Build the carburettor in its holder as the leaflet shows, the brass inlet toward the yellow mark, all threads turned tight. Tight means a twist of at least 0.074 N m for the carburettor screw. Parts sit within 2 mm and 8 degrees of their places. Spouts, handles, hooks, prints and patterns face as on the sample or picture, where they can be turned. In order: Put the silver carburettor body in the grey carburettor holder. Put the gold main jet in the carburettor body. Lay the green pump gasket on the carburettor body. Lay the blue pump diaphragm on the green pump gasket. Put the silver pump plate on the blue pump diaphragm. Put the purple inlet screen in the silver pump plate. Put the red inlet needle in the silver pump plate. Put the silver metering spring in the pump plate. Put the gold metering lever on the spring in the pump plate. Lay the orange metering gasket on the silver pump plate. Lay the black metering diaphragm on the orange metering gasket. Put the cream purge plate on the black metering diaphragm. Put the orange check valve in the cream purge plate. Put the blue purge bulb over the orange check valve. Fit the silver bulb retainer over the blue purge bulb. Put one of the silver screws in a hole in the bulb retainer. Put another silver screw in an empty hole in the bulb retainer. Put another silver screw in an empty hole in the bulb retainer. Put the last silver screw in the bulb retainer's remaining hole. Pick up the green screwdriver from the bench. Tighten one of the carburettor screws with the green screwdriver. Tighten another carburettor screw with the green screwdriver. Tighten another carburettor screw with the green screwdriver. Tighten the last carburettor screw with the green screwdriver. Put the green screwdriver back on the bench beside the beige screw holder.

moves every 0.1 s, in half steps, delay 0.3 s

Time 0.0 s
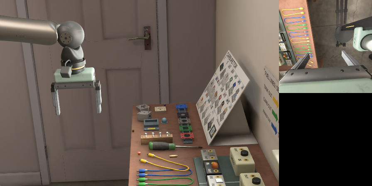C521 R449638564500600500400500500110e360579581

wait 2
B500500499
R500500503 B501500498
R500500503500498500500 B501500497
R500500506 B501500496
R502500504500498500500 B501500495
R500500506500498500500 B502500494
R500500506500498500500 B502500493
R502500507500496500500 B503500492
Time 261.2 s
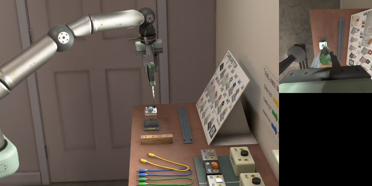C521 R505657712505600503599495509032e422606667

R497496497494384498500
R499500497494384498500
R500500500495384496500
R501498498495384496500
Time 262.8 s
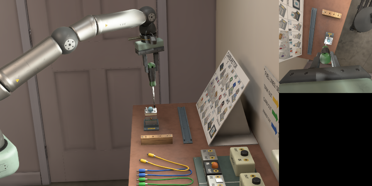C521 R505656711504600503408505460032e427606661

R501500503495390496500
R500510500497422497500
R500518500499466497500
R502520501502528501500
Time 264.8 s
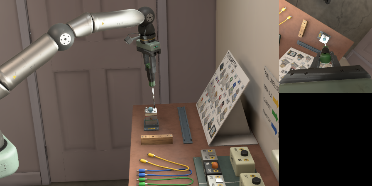C521 R504656711505600503454499589032e424604663

R503518503505610504500
R503518503505610504500
R503518503505602504500
R503518503503564503500
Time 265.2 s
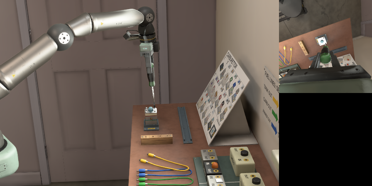C521 R504656711505600503523496597032e423604665

R501518503501524503500
hold
hold
R501502503
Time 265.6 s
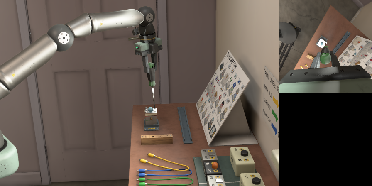C521 R505656711505600503579494561032e423605666

R502488501
R500486500
hold
hold
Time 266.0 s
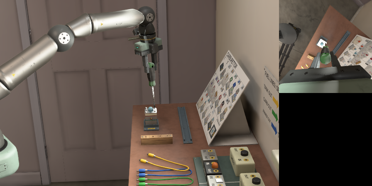C521 R505656712504600503580495560032e423606667

hold
R500498500500490500500
R500498500498478499500
R500500500499460497500
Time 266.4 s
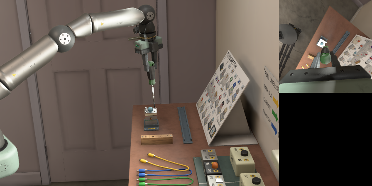C521 R505655712504600503580495560032e423606666

R500500500499444497500
R499498497496430499500
R501500498496424499500
R500500500497430497500
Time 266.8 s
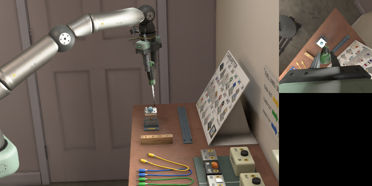C521 R505655712505600503564494577032e423606666

R498498499497444497500
R499498497498462499500
R501500498500478500500
hold
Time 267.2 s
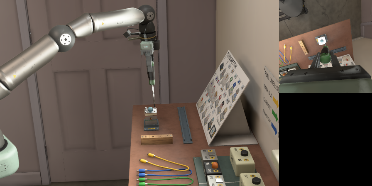C521 R505655711504600503521496598032e424605665

hold
R499504502
R502510501
R500518500
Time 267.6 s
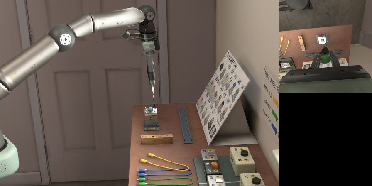C521 R505655711504600503501497600032e424605664

R500520500
R501520503
hold
hold
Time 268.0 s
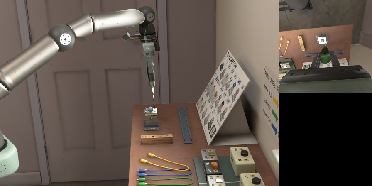C521 R505656711505600503501497600032e424605664

R502510501
R502500501
hold
R499498502500500500500
hold
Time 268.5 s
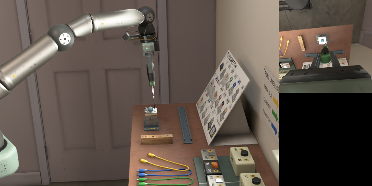C521 R505656711505600503501497600032e424605664

hold
R502500501
R501502503
R501510503
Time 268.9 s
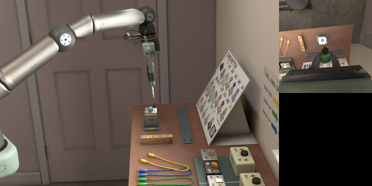C521 R505656711504600503501497600032e424605665

R499518502
R501520503
hold
hold
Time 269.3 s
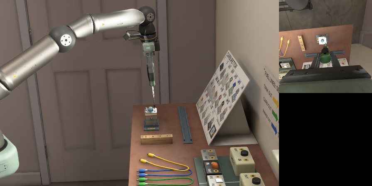C521 R505656711505600503501497600032e424606665

R501510503
R501502503
R501500503
hold
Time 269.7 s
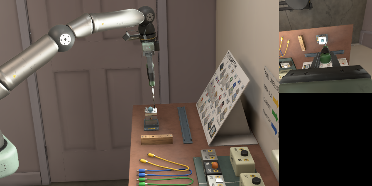C521 R504656711505600503501497600032e424605665

hold
hold
R498502499
R498510499
R499518502
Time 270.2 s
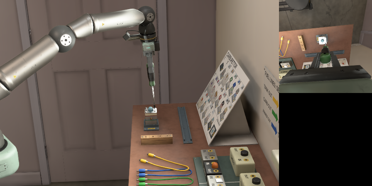C521 R505656711504600502501498600032e424606665

R499520502
hold
hold
hold
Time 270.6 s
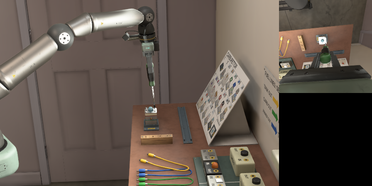C521 R504656711505600503501497600032e423604665

R501510503
R501500503
hold
R500498500
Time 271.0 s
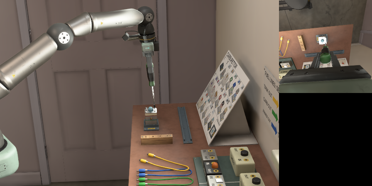C521 R504656711506600503501497600032e423604665

hold
hold
R503500499
R504502499
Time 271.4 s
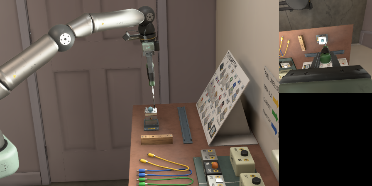C521 R504656711505600503501497600032e424605665

R503510499
R502518501
R502520501
hold
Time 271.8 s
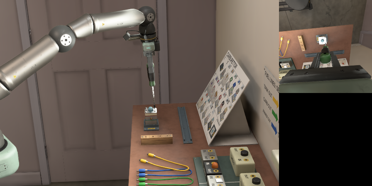C521 R505656711504600503501497600032e424606665

hold
R504510501
R504502501
R502500501
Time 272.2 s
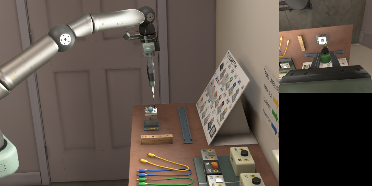C521 R505656711505600503501496600032e424605664

hold
hold
hold
R500500500
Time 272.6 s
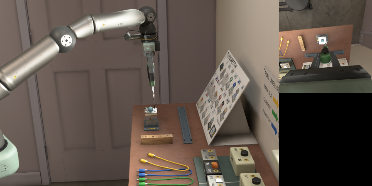C521 R505656711504600503501497600032e424606664

R498502499
R498510499
R500518500
R500520500
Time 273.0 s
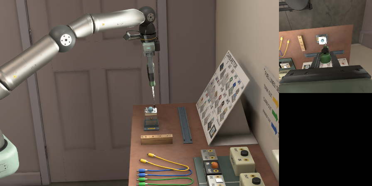C521 R505656711504600503501497600032e424606664

hold
R502520501
hold
R502518501
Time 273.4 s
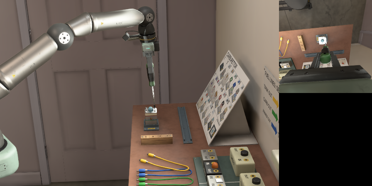C521 R504656711505600504501496600032e423604664

R502510501
R502500501
hold
R501498498
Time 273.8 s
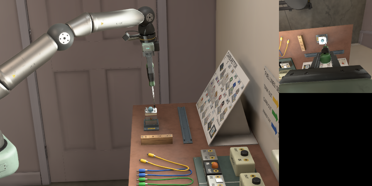C521 R504656711505600504501496600032e423604664

hold
hold
hold
hold
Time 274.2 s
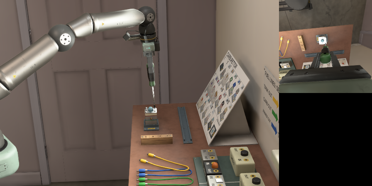C521 R505656711504600503501497600032e424605664

R501500504
R499502508
R500510506
R501518504
R501520503
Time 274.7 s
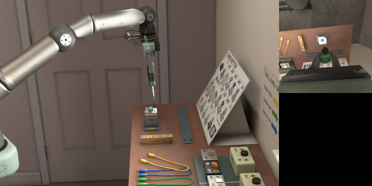C521 R505656711504600503501497600032e424605664

hold
hold
R503510503
R503502503
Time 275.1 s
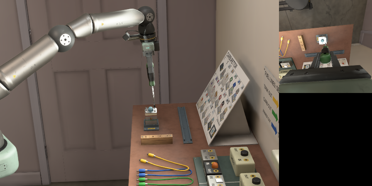C521 R504656711505600502501498600032e424606665

R501500503
hold
hold
hold
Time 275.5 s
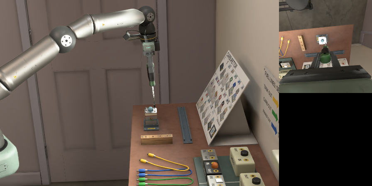C521 R505656712504600502501498600032e424607665

R499500502
R497502503
R497510503
R497518501
R499520502
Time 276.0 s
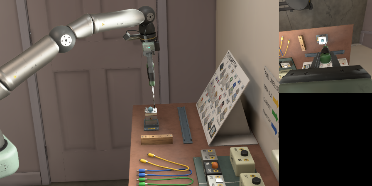C521 R505656712505600502501498600032e424606665

hold
hold
R501510503
R501500503
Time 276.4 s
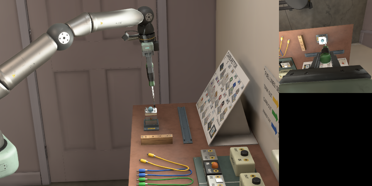C521 R504656711506600502501497600032e423604665

hold
R497498501
hold
R499500502
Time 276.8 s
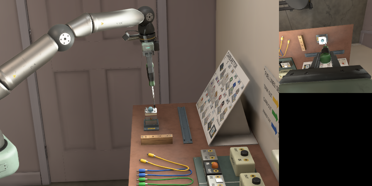C521 R504656712505600502501498600032e423605665

R499500502
hold
R503500499
R507502498
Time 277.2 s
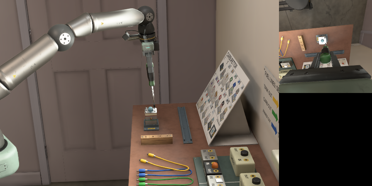C521 R504656712505600502501498600032e423605665

R507512498503500499500
R504518499
R504520501
hold
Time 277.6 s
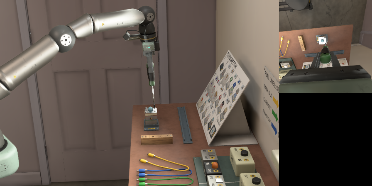C521 R505656711504600503501497600032e424606665

hold
R506510502
R506500502
hold
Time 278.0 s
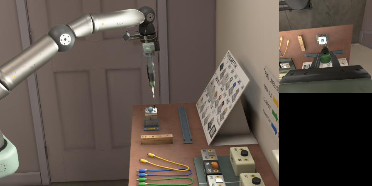C521 R505656711505600503501497600032e424605664

hold
R499500502500500500500
R496502501
R496510501
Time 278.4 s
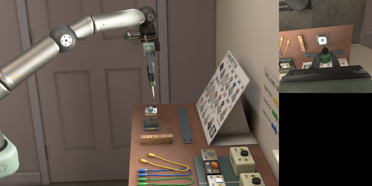C521 R505656711504600503501497600032e424606665

R496518501
R498520499
R500520500
hold
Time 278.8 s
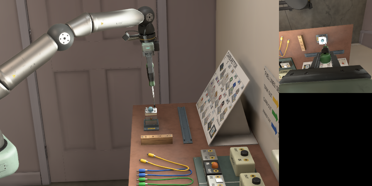C521 R504656711505600503501497600032e423604665

hold
R499510502
R499500502
hold
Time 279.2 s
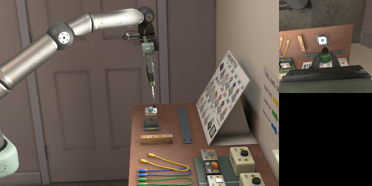C521 R504656711506600503501497600032e423604664

R498498499
hold
hold
R503500497
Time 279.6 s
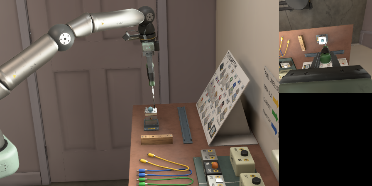C521 R504656711505600503501497600032e423605665

R506502496
R505510498
R503518499
R503520499
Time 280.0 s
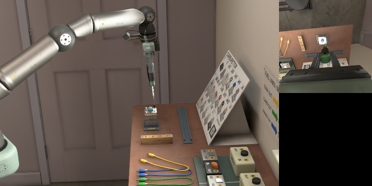C521 R505656711504600503501497600032e424605664

hold
hold
R502510501
R502500501
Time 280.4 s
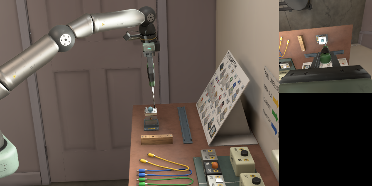C521 R505656711504600504501496600032e424605664

hold
R503498499
hold
hold
R498500499
